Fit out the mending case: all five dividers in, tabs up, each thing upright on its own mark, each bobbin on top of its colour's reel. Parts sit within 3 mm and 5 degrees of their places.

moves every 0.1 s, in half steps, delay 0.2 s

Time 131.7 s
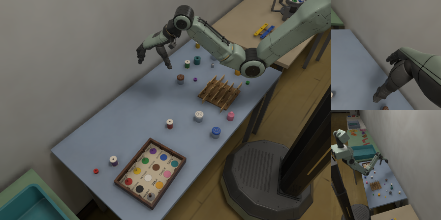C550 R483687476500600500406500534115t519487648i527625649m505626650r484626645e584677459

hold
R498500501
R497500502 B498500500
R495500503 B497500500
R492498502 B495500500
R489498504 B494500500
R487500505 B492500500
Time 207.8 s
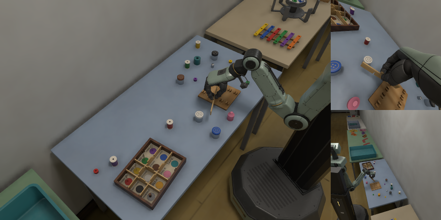C550 R547728458499600501402499521000t519547648i530564650m508564650r487550568e636729429

R431492424499462503500
R431492424499464503500
R431492424499462503500
R431492424499462503500
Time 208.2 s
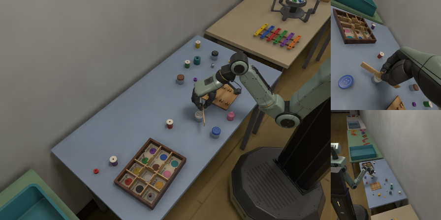C550 R532726441499600501400499493000t519547648i530564650m508564650r487552567e625726430

R431492424499462503500
R431492424499462503500
R431492424499464503500
R431492424499464503500
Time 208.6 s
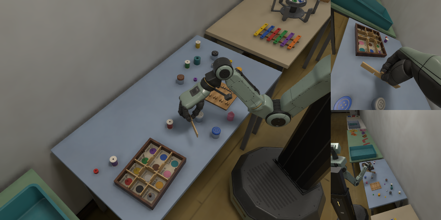C550 R517724424498600501406498465000t519547648i530564650m508564650r487552567e611721428

R429492425499462503500
R429492425499462503500
R431492424499464503500
R432496426499464503500
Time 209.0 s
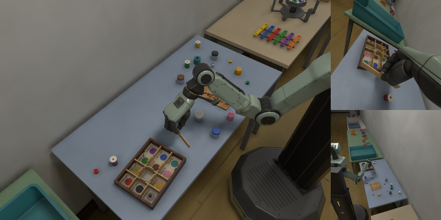C550 R502723408497600501420498440000t519547648i530564650m508564650r487552567e596714425

R433504429499466503500
R446526440499472503500
R461548458499478503500
R478552478499488503500
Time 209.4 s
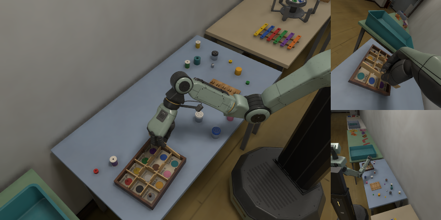C550 R488724392496600500438498422000t519547648i530564650m508564650r487552567e583704420

R491542491
R497526499
hold
hold
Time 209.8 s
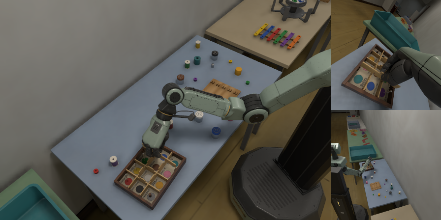C550 R485733389496600500442498419000t519547648i530564650m508564650r487552567e583703419

hold
hold
R500500500499498503500
R500502500497496504500
R501504502496496505500t501517494m499490495
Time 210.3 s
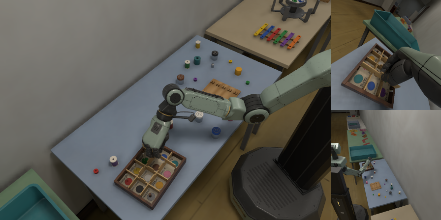C550 R485733389495600500442496418000t519547648i530564650m508564650r487552567e583704420

R499504503497496504500
R499506503
R500508500498498501500
R502510499
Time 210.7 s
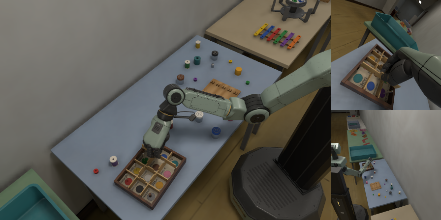C550 R485734390492600498445494417000t519546648i530564650m508564649r487552567e584704420

R502510499
R502508499
R502506499499500498500
R500504500498500497500
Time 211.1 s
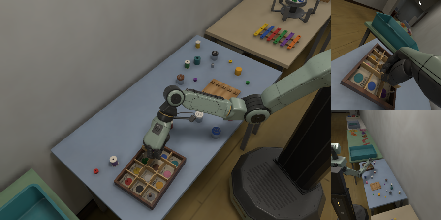C550 R485736389492600497445493417000t519546648i530564650m508564649r487552567e585705420

R499504503497500495500
R499504503497500495500
R498504501
R498502501499500498500
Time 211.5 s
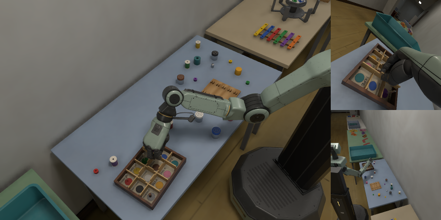C550 R485737389495600495445493417000t519546648i530564650m508564649r487552567e584704421

R500500500
hold
hold
R499502498501500497500
R499506498502500495500
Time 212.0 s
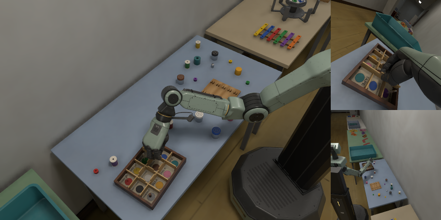C550 R485738390496600494445493417000t519546648i530564650m508564649r487552567e583703421

R499508498
R500508500
R502506499
R502506499
